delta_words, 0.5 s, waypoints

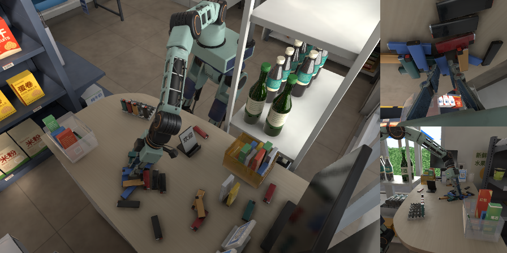R -205 830 474, -49 87 -7, 14 0 -99, 22. Base. Camera 866, 0 77 63, 100 0 0

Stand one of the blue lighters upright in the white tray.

R left 16 up 36 away 29 cw 9 tipright 1 close 9
